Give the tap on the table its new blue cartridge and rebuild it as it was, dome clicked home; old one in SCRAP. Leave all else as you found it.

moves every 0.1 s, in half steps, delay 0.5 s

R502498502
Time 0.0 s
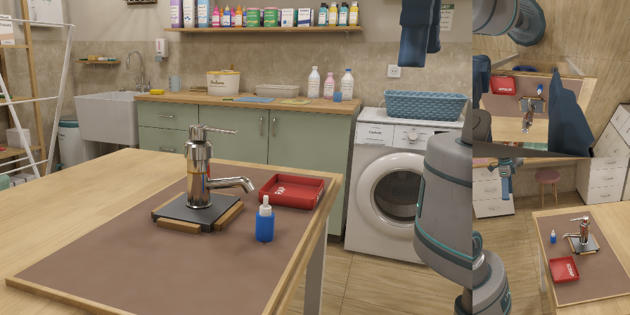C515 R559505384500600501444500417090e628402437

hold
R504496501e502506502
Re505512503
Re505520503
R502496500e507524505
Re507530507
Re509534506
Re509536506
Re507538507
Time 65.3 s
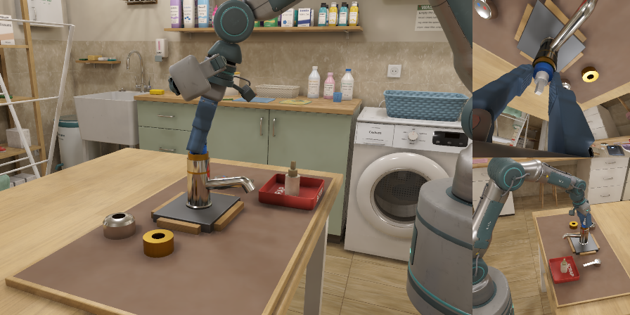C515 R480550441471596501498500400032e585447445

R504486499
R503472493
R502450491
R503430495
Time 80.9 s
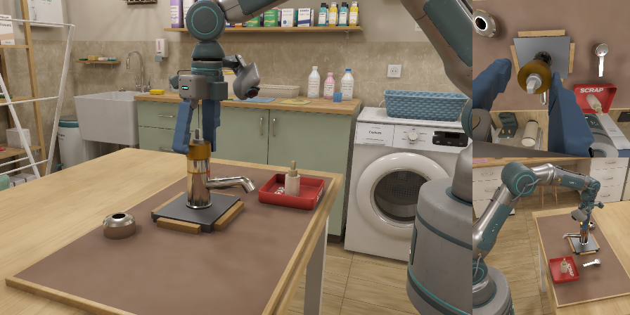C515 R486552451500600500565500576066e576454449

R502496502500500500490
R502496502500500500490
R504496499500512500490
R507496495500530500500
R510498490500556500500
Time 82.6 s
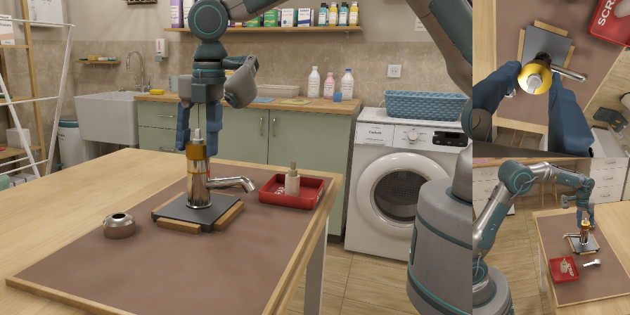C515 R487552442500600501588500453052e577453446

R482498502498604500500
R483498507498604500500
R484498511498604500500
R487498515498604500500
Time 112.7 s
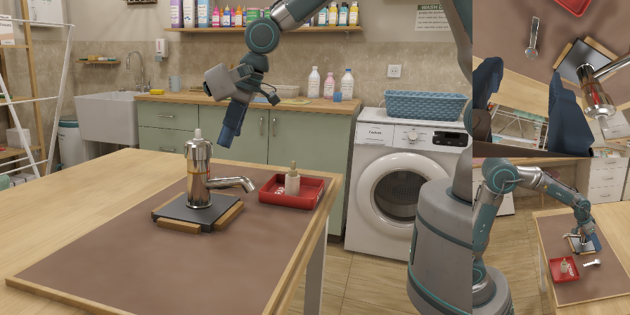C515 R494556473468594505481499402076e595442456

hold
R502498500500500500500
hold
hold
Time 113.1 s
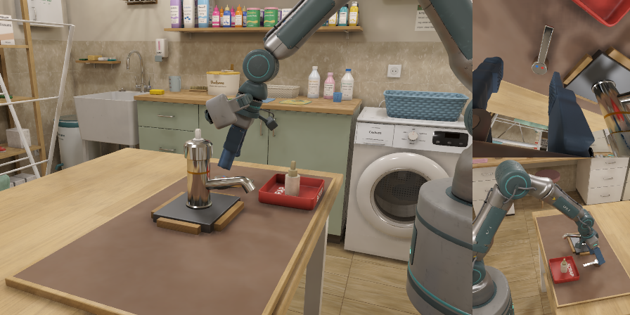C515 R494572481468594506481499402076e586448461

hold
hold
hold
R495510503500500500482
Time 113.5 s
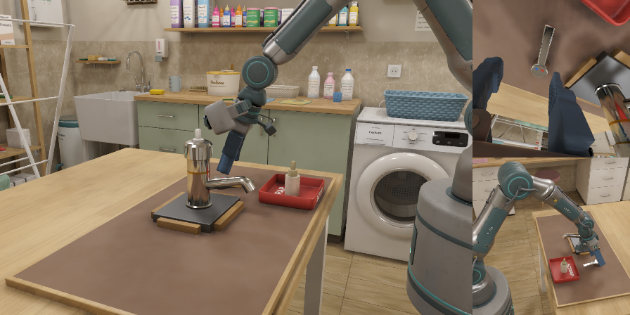C515 R493573481467594506481500402076e585448461

R489524504
R485534507
R487532509
R493526507
R497518507
hold
R500500502
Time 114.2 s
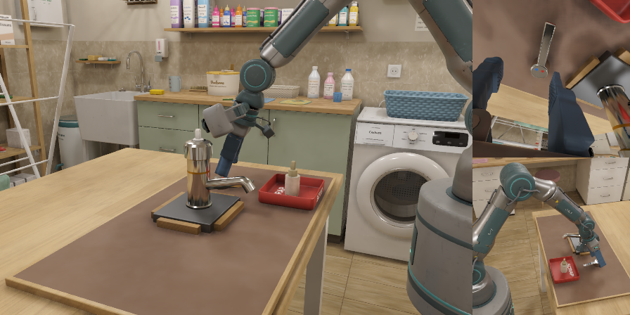C515 R492576481468594506481500402076e582450462

hold
hold
hold
hold
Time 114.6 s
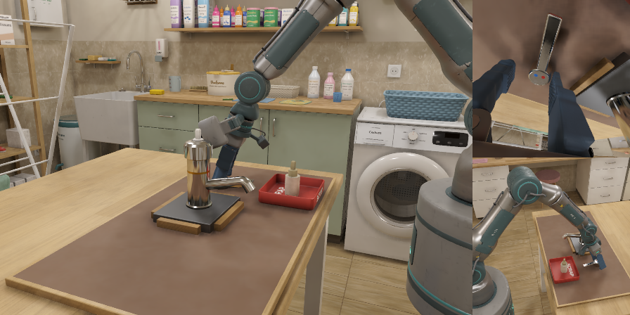C515 R490582483468594506480500402058e577454463

R504496501500502500460
R502496502500502500460
R502496500500500500460
R502498500500500500460
R504498499500500502463
hold
R502490500500500500500
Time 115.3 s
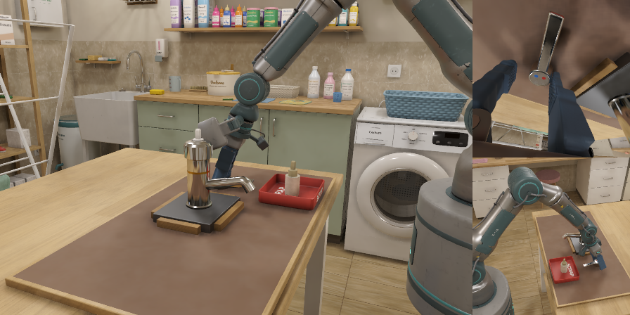C515 R489583483468594507480500402058e577454463

R502474500
R501448494
R499420484500502500500
R494404471500504500500
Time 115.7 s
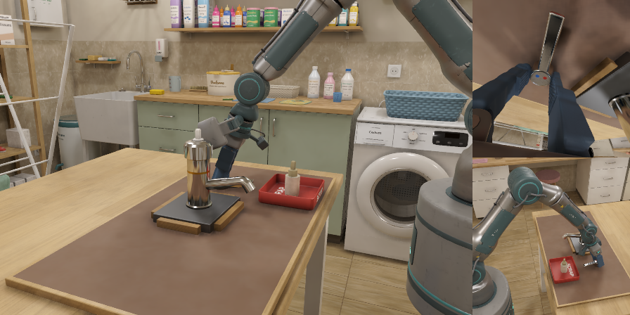C515 R489582483467594507480500402036e577454463

R491400455500508500500
R487404444500510500500
R486408438500510500500
R483412434500510500500
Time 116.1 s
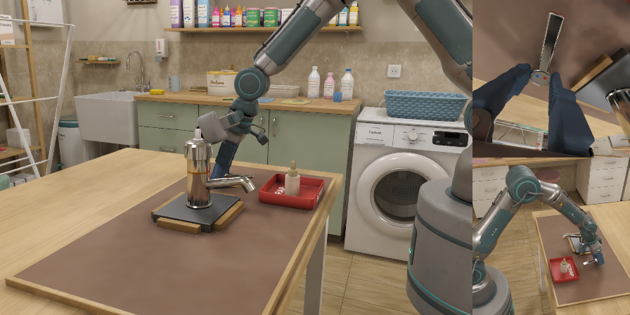C515 R489578482467594507480500402036e580452462

R482416430498510500500
R481420426498508500500
R480424422500508500500
R483436424500508500500
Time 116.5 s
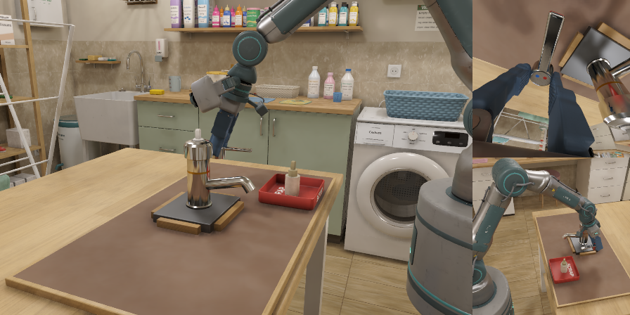C515 R486555472468594509473500404036e590444454

R484454430
R487478447498502500500
R494502469
R499512486
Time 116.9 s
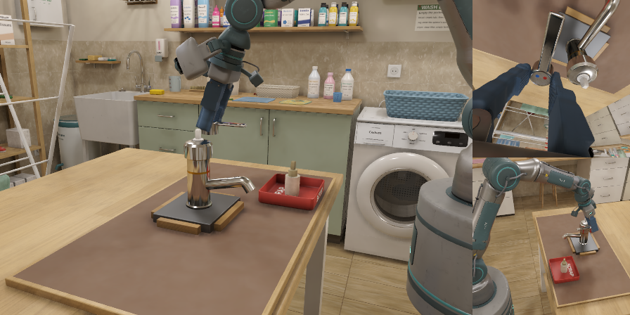C515 R482540458469594511467500405036e592443449

hold
hold
hold
R504506501500504500500
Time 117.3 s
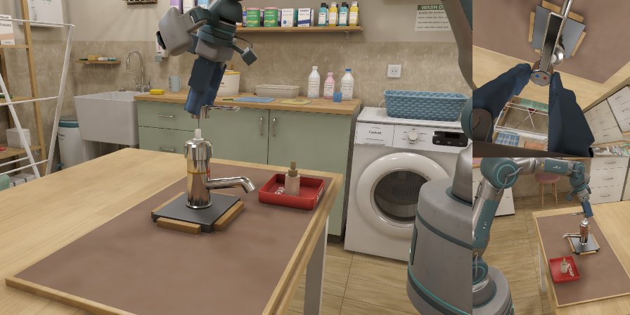C515 R478530444469594512463500407036e590444444

R502514502500506500500
R502516502
R502510502
R504508501
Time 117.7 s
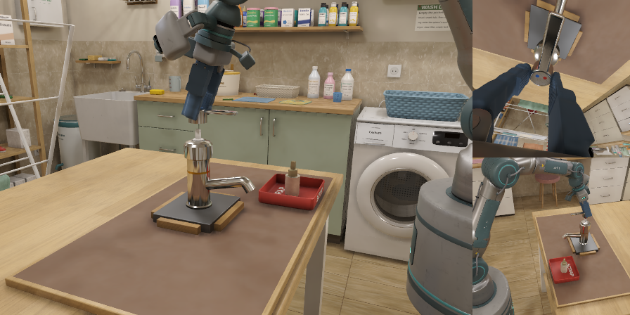C515 R478532442469594512463500407036e590444443

R504508501
R502512500
R502518500
R504518499
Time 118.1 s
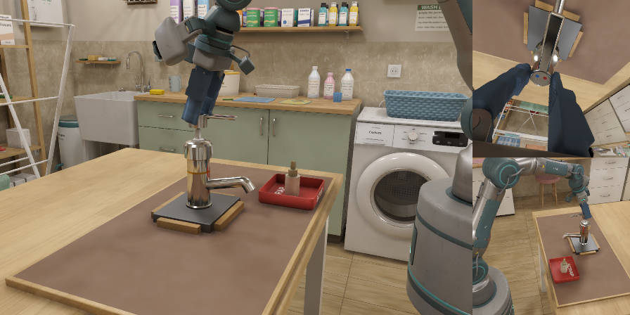C515 R478535442470594513461500408036e589445443

R504512501
hold
hold
R502500502500500500533
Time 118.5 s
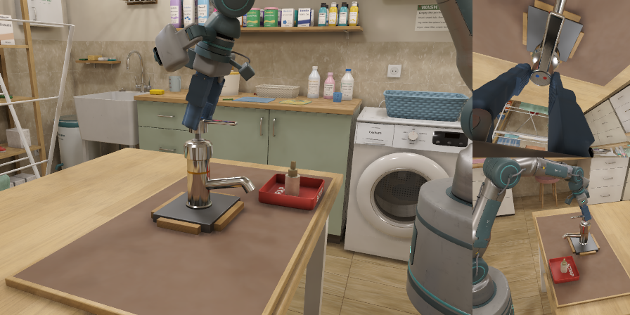C515 R478538442469594513461500408036e588445443

hold
hold
hold
hold
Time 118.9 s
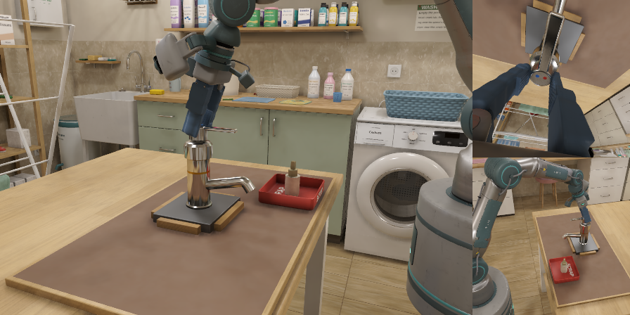C515 R478541442469594513461500408036e587446443

hold
R504486497
R501468494
R502442491
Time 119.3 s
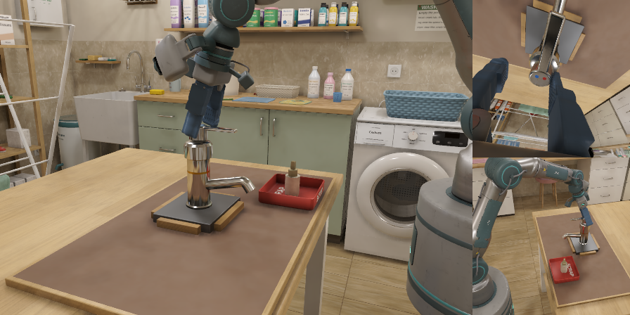C515 R478542442470594513461500408070e587446443

R507416493
R517398493
R527392491
R531398490
R529410490
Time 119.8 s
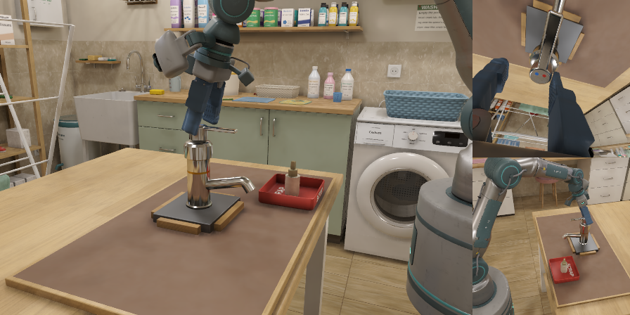C515 R478539441469594513461500408070e587446443

R523428491
R517450495
R512470498
hold
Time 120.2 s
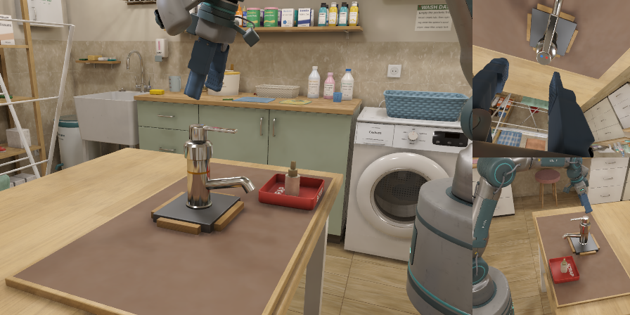C515 R480519440469594513461500408070e594442443

hold
R502498500
hold
hold
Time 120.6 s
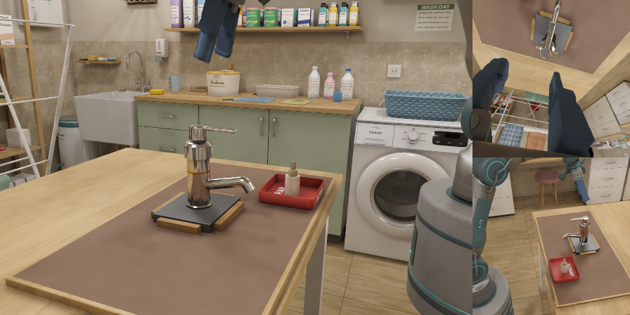C515 R485504438469594513461500408070e599439442

hold
hold
hold
hold
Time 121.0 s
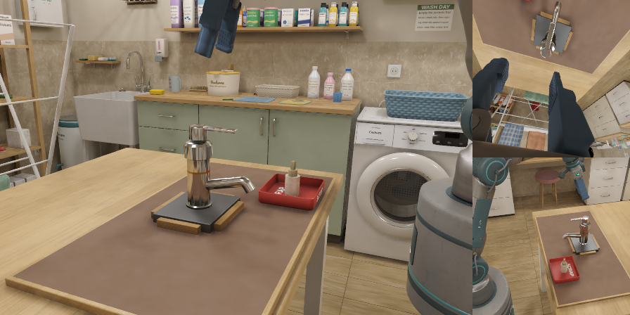C515 R485502438470594513461500408070e599439442

hold
hold
hold
hold
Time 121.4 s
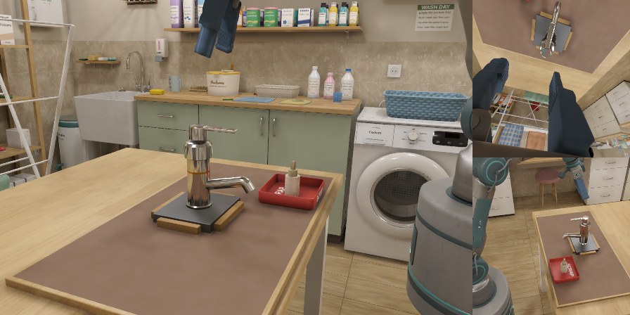C515 R485502438470594513461500408070e599439442

hold
hold
hold
hold
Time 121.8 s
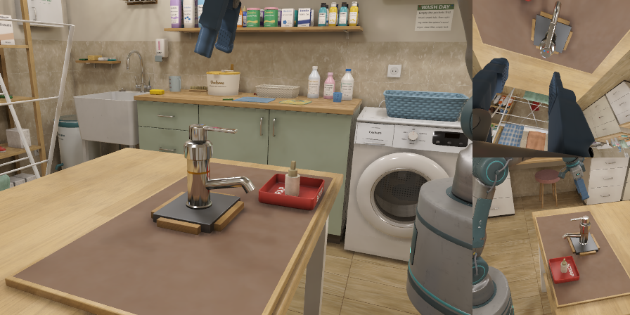C515 R485502438470594513461500408070e599439442

done
